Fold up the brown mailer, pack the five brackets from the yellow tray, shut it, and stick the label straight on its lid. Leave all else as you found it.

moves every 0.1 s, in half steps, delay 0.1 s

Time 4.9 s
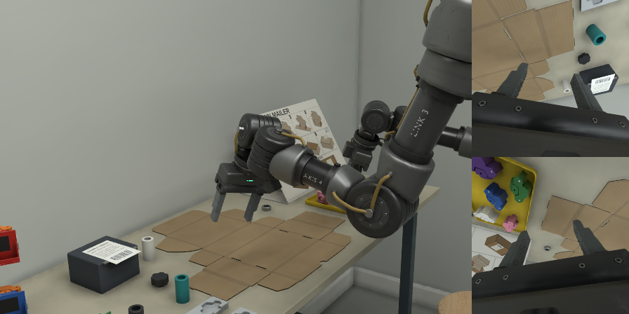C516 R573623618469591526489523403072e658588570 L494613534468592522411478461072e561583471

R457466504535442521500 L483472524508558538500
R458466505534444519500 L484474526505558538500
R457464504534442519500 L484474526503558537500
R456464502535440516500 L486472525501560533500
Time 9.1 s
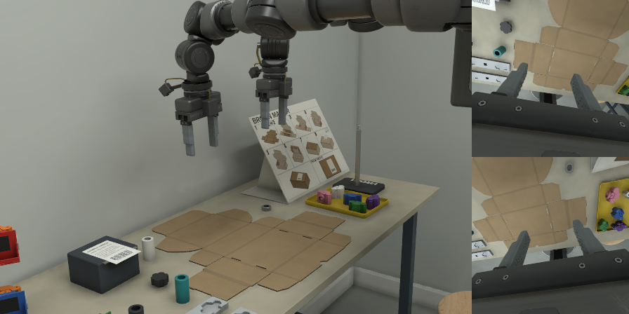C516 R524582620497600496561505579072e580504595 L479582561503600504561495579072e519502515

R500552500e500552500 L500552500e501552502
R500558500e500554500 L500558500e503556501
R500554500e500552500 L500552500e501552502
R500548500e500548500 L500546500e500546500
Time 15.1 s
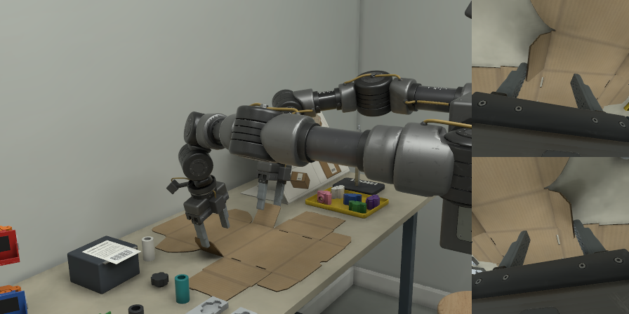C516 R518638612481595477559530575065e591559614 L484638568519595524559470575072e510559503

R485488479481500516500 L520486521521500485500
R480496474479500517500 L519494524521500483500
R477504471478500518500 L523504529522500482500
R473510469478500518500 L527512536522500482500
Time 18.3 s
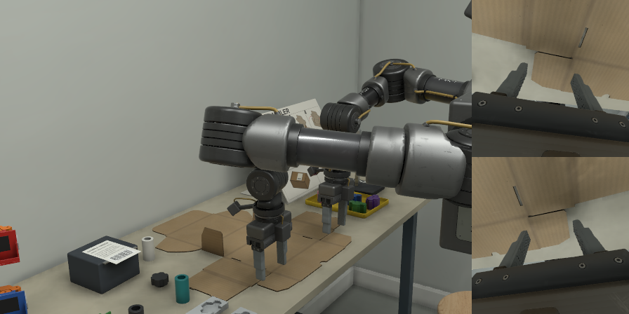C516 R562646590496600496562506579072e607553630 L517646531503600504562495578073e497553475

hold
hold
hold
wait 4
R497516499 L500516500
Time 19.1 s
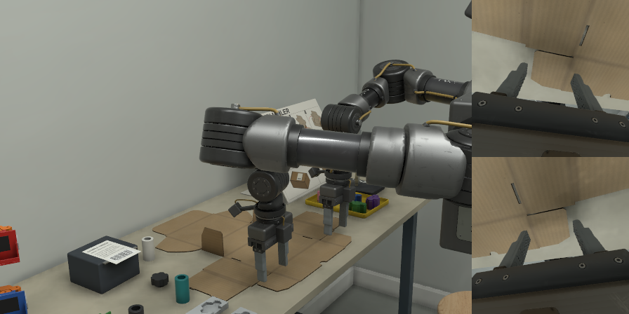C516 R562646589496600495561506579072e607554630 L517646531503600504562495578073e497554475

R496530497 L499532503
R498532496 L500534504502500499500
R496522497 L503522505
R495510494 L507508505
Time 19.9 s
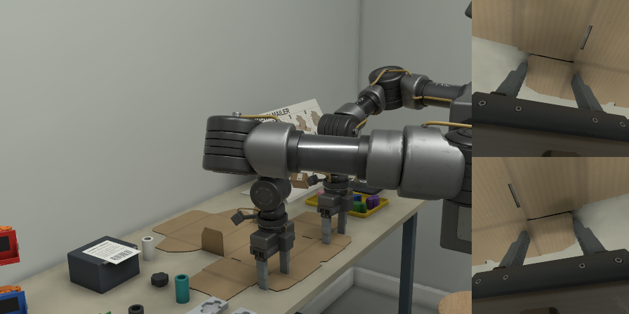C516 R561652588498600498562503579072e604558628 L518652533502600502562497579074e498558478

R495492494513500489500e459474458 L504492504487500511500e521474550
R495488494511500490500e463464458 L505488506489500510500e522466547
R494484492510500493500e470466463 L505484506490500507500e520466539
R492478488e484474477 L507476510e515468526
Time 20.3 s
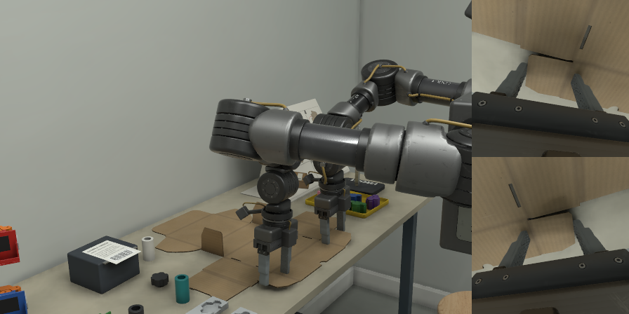C516 R561650588506600507562491578073e597553620 L518650533494600493561509578074e502553487

R492476488 L507476510e510466511
R501490497490500507500 L501492502510502493500
R508510507482500513500 L494510492518500487500
R508526512479500517500 L493526490521500483500
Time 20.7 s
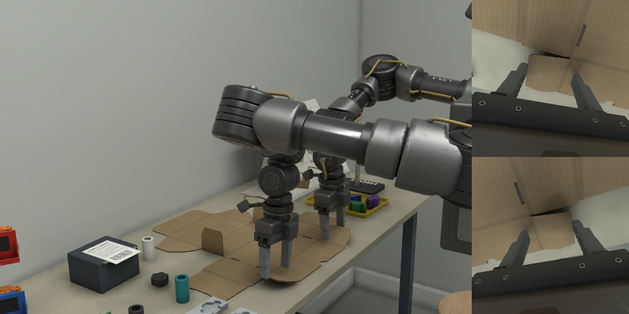C516 R561647588504600505562493578072e596549619 L518647533496600495562507578073e503548489

R504528507483500515500 L495528494518500487500
R499518498489500510500 L501518502512500492500
R494504492 L506504508
R493494490495500503500 L509494509504500496500
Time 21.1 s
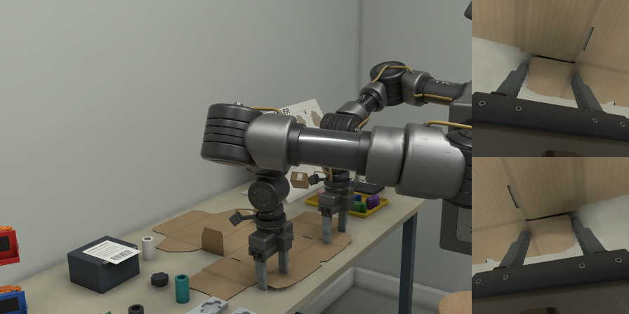C516 R561652588496600495562506578072e605555628 L518652533504600505562494579073e498554478

R494484492491500504500 L505484506508500494500
R493472490489500510500 L507470510512500492500
R491462487487500511500 L511462513513500489500
R487458482484498513500 L514458515514500488500
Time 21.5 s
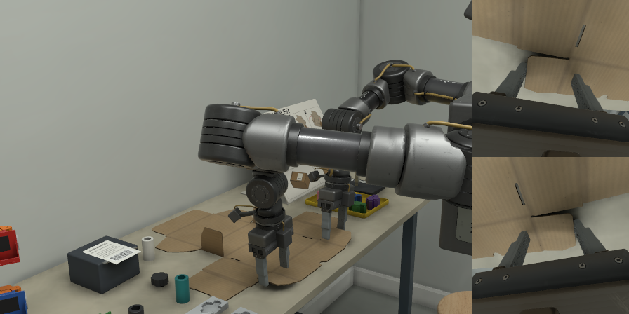C516 R561648588492599490562512578073e607554630 L518648533507599510561488578074e497553474

R483460479484498513500 L517460521516502487500
R480460474482500513500 L520462526518502487500
R478464473482500513468 L521464528519500484467
R481470476480500514500e526500516 L519468524519500484500
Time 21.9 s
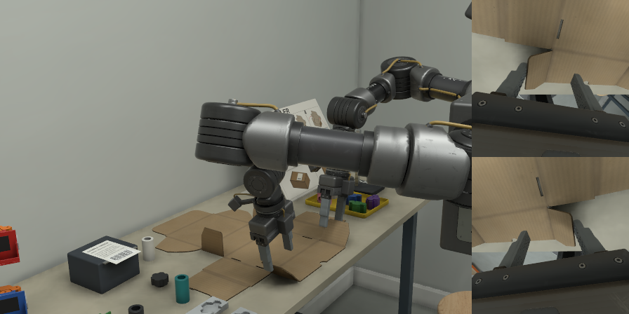C516 R558640584485597481560524576072e613552634 L521640537514597519560476576073e496551468

R482476478481500516500 L517476521518500487500
R482484478481500516500 L520486521520500486500
R481494476479500517500 L522496525521500483500
R477504471478500518500 L522504531522500482500
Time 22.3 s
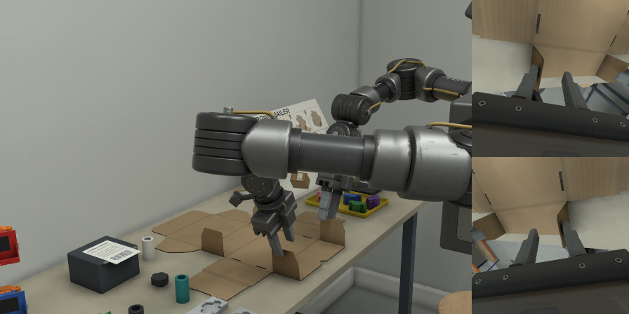C516 R554635579475592469556540572040e618553637 L525635541524592531557460572041e495553462

R472512467478500518500 L526510534522500482500
R475520468478500518500 L525518532522500482500e496548484
R478526471479500517500 L523526529521500483500e500550487
R482528478486500512500 L518530522514500488500e501540497
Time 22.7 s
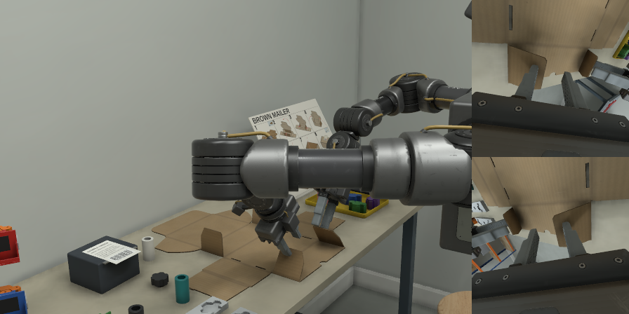C516 R549638572463580453549559564040e622563640 L530638549537580547550441563040e494562458

R487528482 L513528516e502530508
R492526488 L510526511e503524505
R494522492498500501500 L508520507502500499500e502520508
R497516495 L504516504e501510506
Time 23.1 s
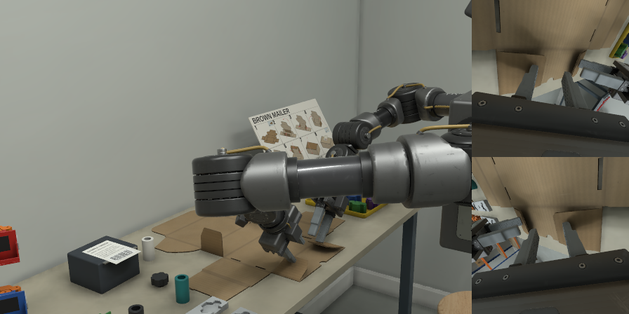C516 R546644569461577450547564561040e621571639 L533644552539577550548436560041e494569458

R498512496 L504512503
hold
hold
R505484506 L494484492
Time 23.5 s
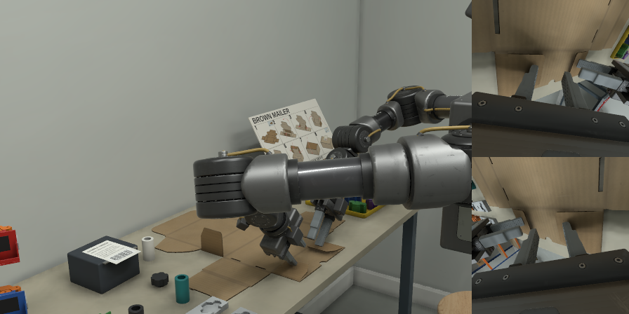C516 R546645568460577449547564561040e621573639 L533645552539577551548436560040e495570459

R510464520503500496532 L487464482496498502540
R511454544516500487500 L475452468483494511540
R504458565527502478540 L469452455467486519540
R481470583529506474540 L462454452459460516534
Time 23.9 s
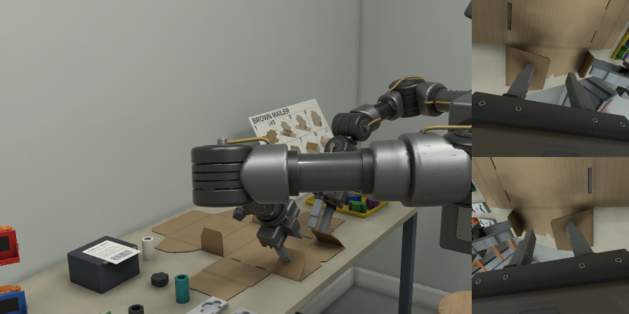C516 R547638575465582455550557565059e622567640 L530638547534582545548443566062e494565457

R458484586522516473534 L466460454460434509500
R448490557513542469500e435456454 L473466460462422505500e511432526
R450492525509568464500 L478472464464418505500
R454492503506582463500 L490482476475414504500
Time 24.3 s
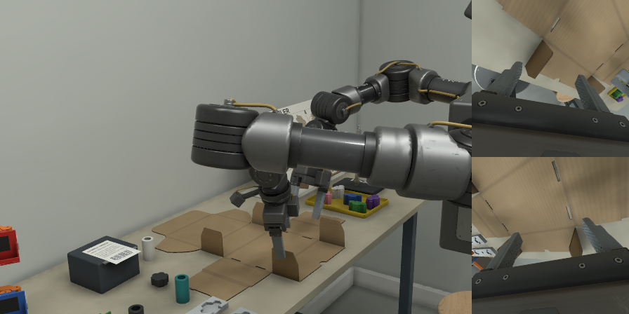C516 R539635589477593472573536558100e612554634 L523630538512594531513468594088e495550460

R457494495504584464500 L502492490487412504500
R457506486503584470500 L508500498494412505500
R455520478500584473500 L510502502496412506500e522472572
R459536471497582481500 L512510501496416506500e531460580
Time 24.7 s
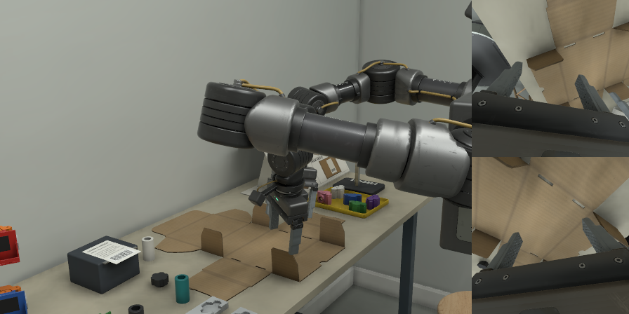C516 R530635587487598486599513504100e596552620 L524629536492597523455476586088e498543470

R463544467496580487500e453532441 L510520502496426504500e531470576
R470544471497568490500e463524449 L504538503497454504500e518506554
R471534474498556492500 L497550504e504532530
R479524479497540495500 L496550500
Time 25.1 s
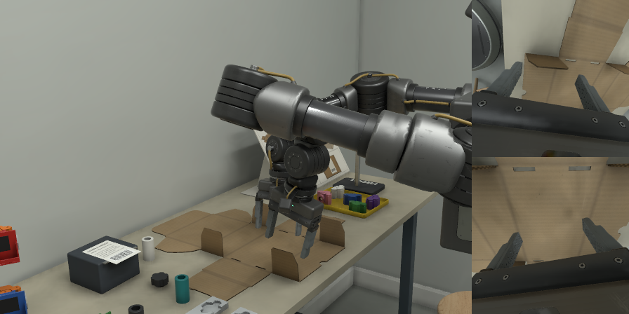C516 R523643581491599489588503453100e586558607 L525634537480597515424475560088e503539485

R486516485498528496500 L496536502
L501520502500500500500
R500502500500504500500
hold
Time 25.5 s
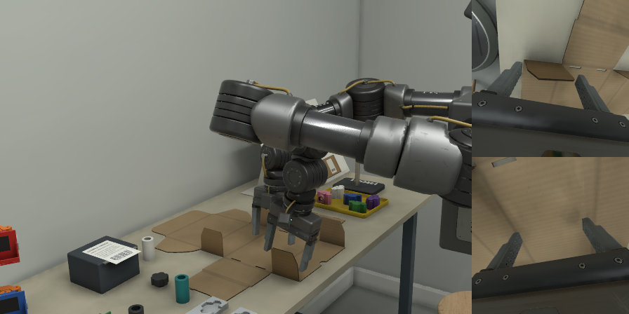C516 R520646578492599489579500438100e583562602 L524641537481597515424476560088e503545487

hold
R496516497 L496500497
R496532497 L495500498
R499534498 L494500501
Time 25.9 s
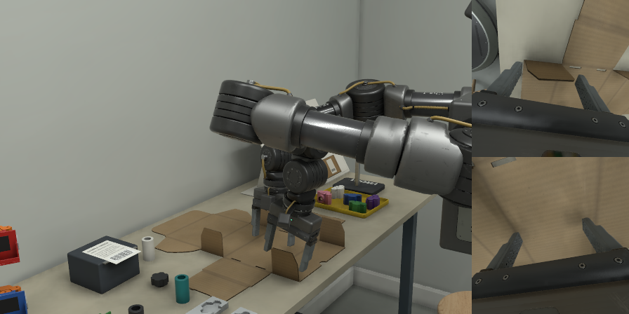C516 R520649578492599489579500438100e583562601 L524641537481597515424476560088e503545487

R500522500 L494498505
R502518499 L492498506
R502526499 L490498507
L487492509
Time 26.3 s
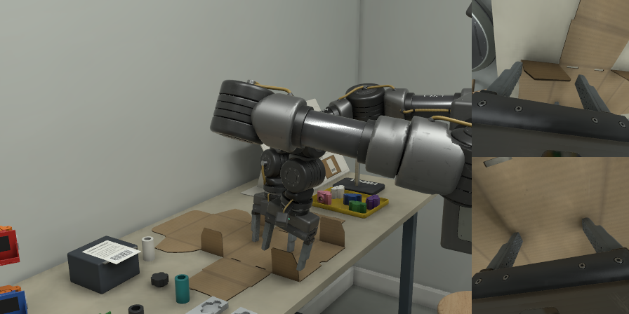C516 R520651578491599489579500438100e582565600 L523641538480597515424475560088e502545486

L486482512
L479474517
L474472520502498499500
L468470525
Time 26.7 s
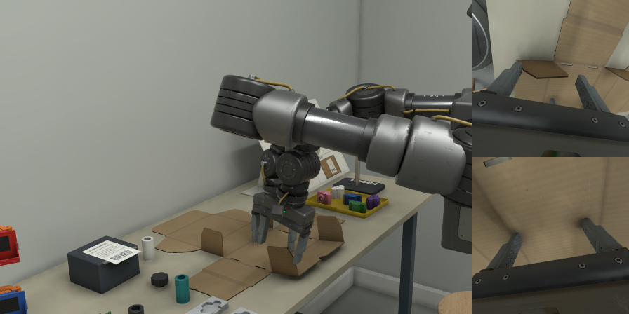C516 R520651578491599489579500438100e582565600 L521637539481597514424476560089e502543485

L462470530
L454478534502500504500
L453484535503500505500
L451492536505500506500
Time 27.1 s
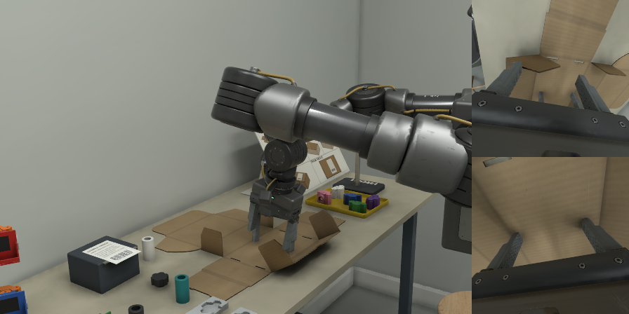C516 R520651578491599489579500438099e582566600 L515631544482597514423477560089e503540484

L453498535506500508500e504496507
L456506533
L462510530505500506500
L464512527
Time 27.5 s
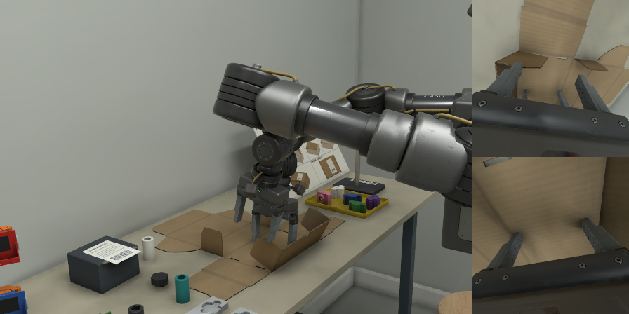C516 R520651578491599489579500438099e582565600 L506628551479596517424473559088e504539486

L468514525
L472516521
L477514516
L485512510
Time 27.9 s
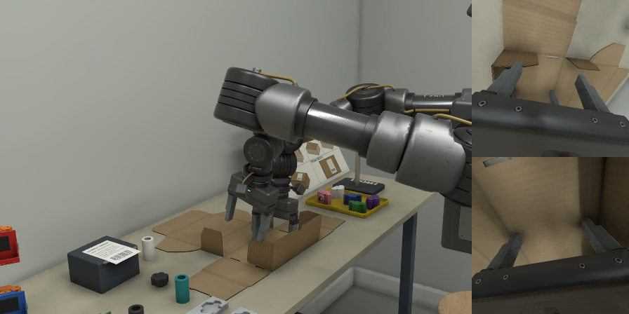C516 R520651578491599489579500438099e582565600 L501629555478596518424472559088e504540488

hold
hold
hold
R497500499500500500460
R497472499500500500460
